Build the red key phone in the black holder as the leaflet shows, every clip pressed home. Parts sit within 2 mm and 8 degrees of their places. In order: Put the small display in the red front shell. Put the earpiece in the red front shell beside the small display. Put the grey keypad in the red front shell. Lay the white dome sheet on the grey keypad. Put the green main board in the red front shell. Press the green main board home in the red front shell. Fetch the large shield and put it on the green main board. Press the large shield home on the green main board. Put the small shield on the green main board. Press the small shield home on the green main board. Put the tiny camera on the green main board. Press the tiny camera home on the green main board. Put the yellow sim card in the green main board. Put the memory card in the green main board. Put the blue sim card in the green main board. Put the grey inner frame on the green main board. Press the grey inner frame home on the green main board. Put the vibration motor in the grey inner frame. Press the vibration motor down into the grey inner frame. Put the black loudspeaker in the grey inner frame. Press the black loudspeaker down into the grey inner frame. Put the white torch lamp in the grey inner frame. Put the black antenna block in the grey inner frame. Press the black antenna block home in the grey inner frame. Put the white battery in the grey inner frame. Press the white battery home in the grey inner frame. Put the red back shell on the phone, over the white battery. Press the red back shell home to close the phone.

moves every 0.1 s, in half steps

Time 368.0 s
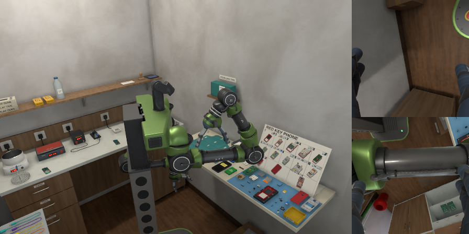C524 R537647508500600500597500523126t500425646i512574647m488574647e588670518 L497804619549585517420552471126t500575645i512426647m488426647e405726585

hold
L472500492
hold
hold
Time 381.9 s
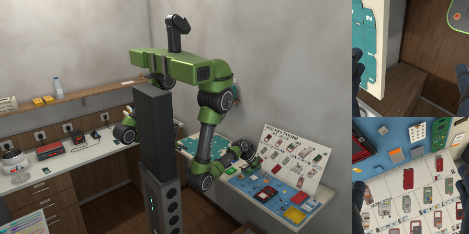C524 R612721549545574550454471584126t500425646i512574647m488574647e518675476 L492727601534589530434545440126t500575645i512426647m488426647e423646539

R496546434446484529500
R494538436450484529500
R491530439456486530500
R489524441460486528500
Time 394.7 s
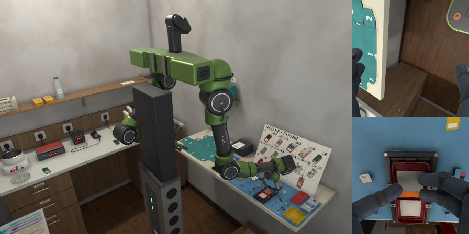C524 R624746532498600503570503428021t500480629i512519630m488519630e554679499 L492727601534589530434545440126t500575645i512426647m488426647e423646539

R470488506502426468500t500502500i500498500m500498500
R468490506500424460500t500504500i500497500m500497500
R468492504499420456500t500502500i500497500m500497500
R470494504496418460500i500499500m500499500
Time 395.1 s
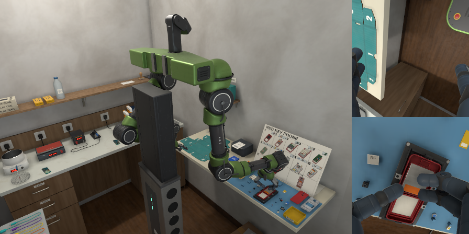C524 R621745533514599505589489456017t500483629i512517630m488517631e546680498 L492727601534589530434545440126t500575645i512426647m488426647e423646539

R470496504492416463500t500502499i500498499m500498499
R474498504490414467500t500503500i500497500m500497500
R476498505488414471500t500501500i500499500m500499500
R478498505485412475500t500502499i500498499m500498499
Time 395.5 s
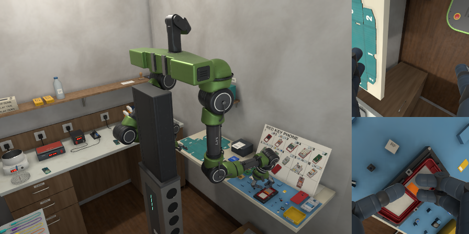C524 R617744534530595512595469505013t500484629i512515630m488515630e538680496 L492727601534589530434545440126t500575645i512426647m488426647e423646539

R476498505483412481500t500500501i500499500m500499500
R478498503479412485500t500502499i500498499m500498499
R478498503477412489500t500500501i500500501m500500501
R480498505474412493500t500502499i500498500m500498500
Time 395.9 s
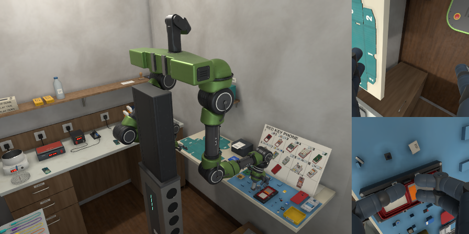C524 R613744534532593517579464550011t500485629i512514630m488514630e534680494 L492727601534589530434545440126t500575645i512426647m488426647e423646539

R480498505474412497500t500500501i500500501m500500501
R480498505472412500500t500503499i500498499m500498499
R480498505470412502500t500500501i500500501m500500501
R478500507468414506500
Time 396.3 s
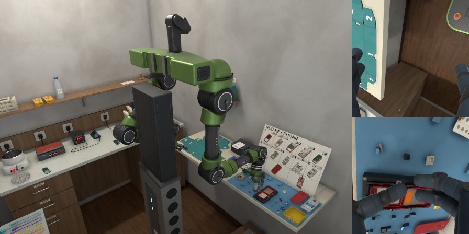C524 R610744535524596516547474584009t500487629i512513630m488513630e534680493 L492727601534589530434545440126t500575645i512426647m488426647e423646539

R478500507467414510500
R478500507465416516500
R476500507465418520500
R475500509465420524500
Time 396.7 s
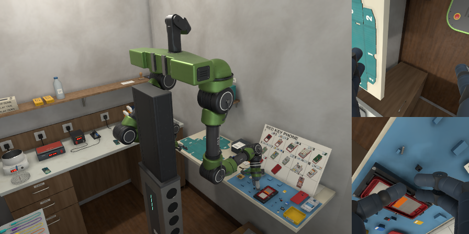C524 R606744536512599506507493599010t500486629i512513631m488513631e536680494 L492727601534589530434545440126t500575645i512426647m488426647e423646539

R473502510467420524500
R473502508475416519500
R472504506483412511500
R472504504492410504500
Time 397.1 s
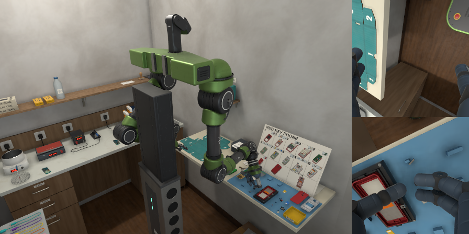C524 R602745537502600496464505593010t500486629i512513631m488513631e537680494 L492727601534589530434545440126t500575645i512426647m488426647e423646539

R474506502496410502500
R476510503498420500500
R482512503500434500500
R488512503500456500500
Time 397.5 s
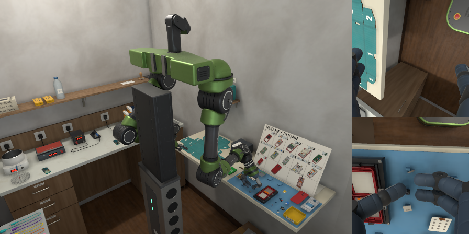C524 R599746537504600496429506571010t500486629i512513631m488513631e531679487 L492727601534589530434545440126t500575645i512426647m488426647e423646539

hold
hold
hold
hold
hold
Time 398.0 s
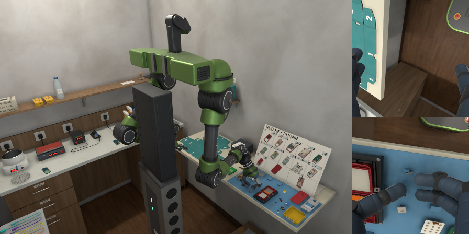C524 R598747538504600496425506565010t500486629i512513631m488513631e530679485 L492727601534589530434545440126t500575645i512426647m488426647e423646539

R498504498492502508500
R498508498483504515500
R498514498483504517500
R500518500
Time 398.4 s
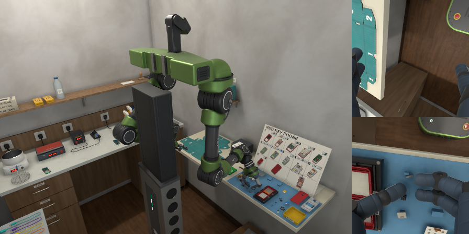C524 R598748537498599489425505566010t500486629i512513631m488513631e533679488 L492727601534589530434545440126t500575645i512426647m488426647e423646539

R500520500
R500518500498500502500
R500516498
hold
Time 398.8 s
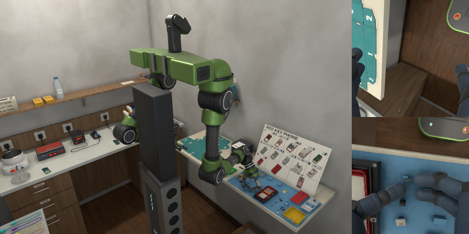C524 R598751537496599488425505566010t500486629i512513631m488513631e534680490 L492727601534589530434545440126t500575645i512426647m488426647e423646539

R500506500
hold
hold
hold
R498502500500502500500
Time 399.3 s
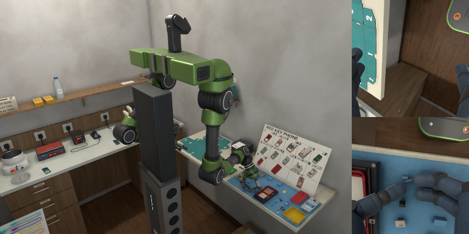C524 R598752537496599488425505566010t500486629i512513631m488513631e534680490 L492727601534589530434545440126t500575645i512426647m488426647e423646539

R498504500500504500500
R498506500
R500506500
hold
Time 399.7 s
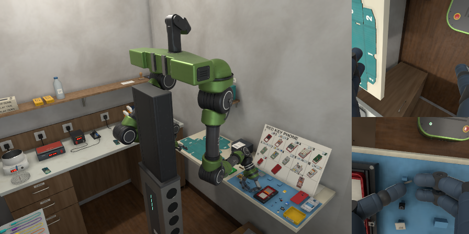C524 R598753537496599488426505568010t500486629i512513631m488513631e534680491 L492727601534589530434545440126t500575645i512426647m488426647e423646539

hold
hold
Rt500504500i500495500m500495500
Rt500505500
Rt500505500i500494499m500494499
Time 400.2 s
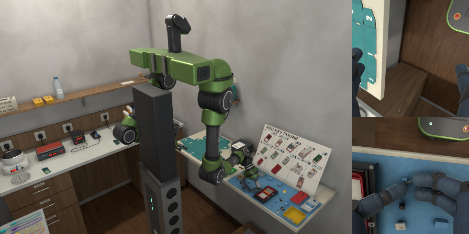C524 R598753537496599488427505568004t500489630i512510631m488510631e534680491 L492727601534589530434545440126t500575645i512426647m488426647e423646539

Rt500505500i500494499m500494499
Rt500501499i500498499m500499499
Rt500503498i500497498m500499499
hold
R500498500t500504498i500496498m500499500
